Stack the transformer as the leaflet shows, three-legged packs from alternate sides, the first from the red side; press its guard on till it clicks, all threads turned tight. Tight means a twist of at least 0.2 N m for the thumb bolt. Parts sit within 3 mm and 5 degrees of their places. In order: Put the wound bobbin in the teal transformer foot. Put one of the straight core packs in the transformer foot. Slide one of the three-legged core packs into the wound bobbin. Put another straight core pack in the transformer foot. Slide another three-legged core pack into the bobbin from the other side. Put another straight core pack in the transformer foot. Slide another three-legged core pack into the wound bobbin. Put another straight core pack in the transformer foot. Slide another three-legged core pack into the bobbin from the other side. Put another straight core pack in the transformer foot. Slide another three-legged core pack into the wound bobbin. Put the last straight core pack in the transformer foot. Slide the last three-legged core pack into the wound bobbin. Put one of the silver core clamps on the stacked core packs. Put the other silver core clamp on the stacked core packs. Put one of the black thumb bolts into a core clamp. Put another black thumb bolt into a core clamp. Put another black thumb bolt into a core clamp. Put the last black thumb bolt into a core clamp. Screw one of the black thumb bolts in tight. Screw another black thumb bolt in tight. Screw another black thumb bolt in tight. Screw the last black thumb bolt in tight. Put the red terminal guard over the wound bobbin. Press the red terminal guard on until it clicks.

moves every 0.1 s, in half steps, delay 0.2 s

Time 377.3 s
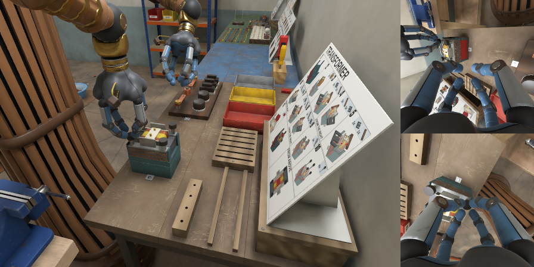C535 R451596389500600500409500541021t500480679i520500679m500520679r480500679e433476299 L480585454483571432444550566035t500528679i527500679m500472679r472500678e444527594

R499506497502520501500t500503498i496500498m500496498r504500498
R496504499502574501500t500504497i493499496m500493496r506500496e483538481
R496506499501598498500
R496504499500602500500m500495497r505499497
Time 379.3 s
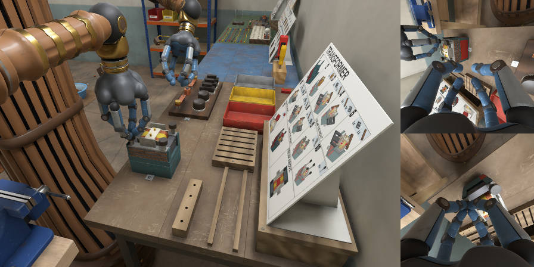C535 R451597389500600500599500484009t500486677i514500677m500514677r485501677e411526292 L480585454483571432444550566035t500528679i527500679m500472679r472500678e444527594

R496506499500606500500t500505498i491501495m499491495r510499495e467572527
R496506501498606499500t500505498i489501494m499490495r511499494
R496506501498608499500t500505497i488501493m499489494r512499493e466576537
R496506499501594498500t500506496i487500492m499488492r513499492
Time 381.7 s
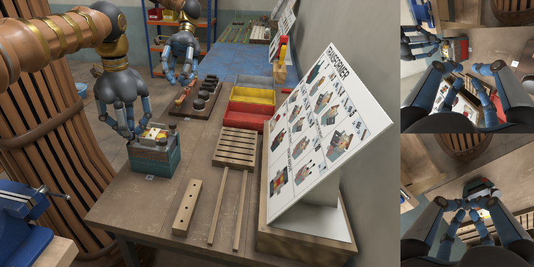C535 R451596389500600500596500528020t500480679i520500679m500520679r480500679e416515291 L480585454483571432444550566035t500528679i527500679m500472679r472500678e444527594

R496498499500402500500
R498498499500402500500
R498498499500402500500
R498498499500402500500e523446508
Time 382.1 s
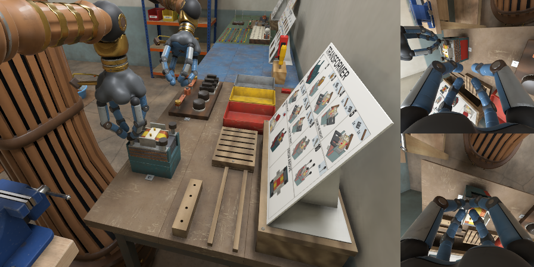C535 R451596389500600500552500586020t500480679i520500679m500520679r480500679e422502292 L480585454483571432444550566035t500528679i527500679m500472679r472500678e444527594

R496500499500402500500
R498500499500402500500e523444512
R496498499500402500500
R498498499500402500500
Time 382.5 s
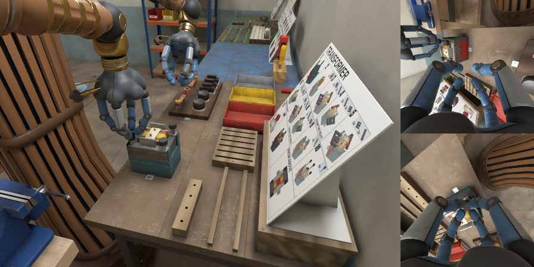C535 R451596389500600500478501598020t500480679i520500679m500520679r480500679e427490294 L480585454483571432444550566035t500528679i527500679m500472679r472500678e444527594

R496500499501402503500
R498498499499402502500
R499500497500410500500t500503500i497500500m500497500r504500500e519456519
R498506499500432500500t500505500i495500500m500495500r505500500
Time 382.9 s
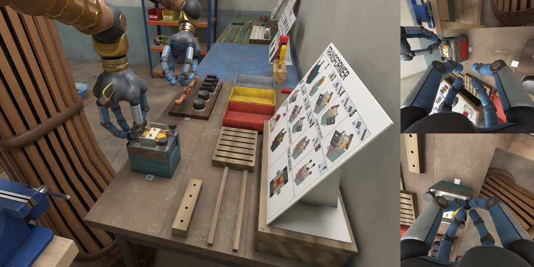C535 R451596389500600500417500556020t500480679i520500679m500520679r480500679e432480298 L480585454483571432444550566035t500528679i527500679m500472679r472500678e444527594

R496510499500466500500
R497506497503526499500t500503498i495500497m500494497r506500497
R497506497503578499500t500504497i493500495m501493495r508500495e479544480
R496506499500598500500i493500496
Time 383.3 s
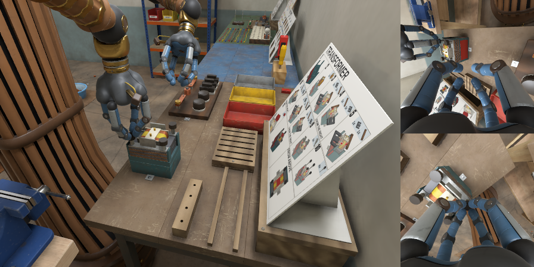C535 R451597389500600499402500518014t500483679i518500679m500517679r483500680e434476300 L480585454483571432444550566035t500528679i527500679m500472679r472500678e444527594

R496504499500602500500r507500496
R496504499500602500500i494501497m500495498e477558481
R496504499500602500500r505499497
R496504499500602500500e477554486
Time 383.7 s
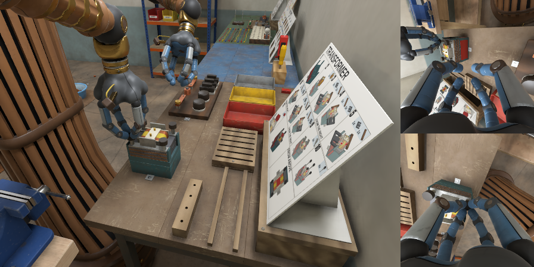C535 R451597389500600500433500574013t500484678i517499678m500516677r485500678e429486296 L480585454483571432444550566035t500528679i527500679m500472679r472500678e444527594

R496504499500600500500
R496506499500600500500
R496506499500602500500
R496506499500602500500e476560496
